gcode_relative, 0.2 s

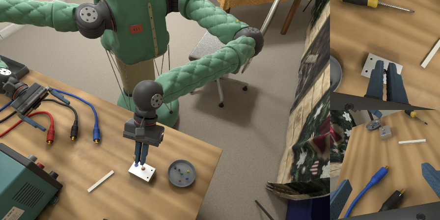R 533 -514 130, 73 54 -42, 57 -82 -8, 110. L 818 -314 99, 38 -40 -83, -73 -69 0, 7. Camera 1109 -354 704, -56 26 -79, 46 89 -4

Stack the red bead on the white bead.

T2 G91 G1 X0.2 Y0.3 Z-19.2 A0.0 B0.0 C0.0 S4.6
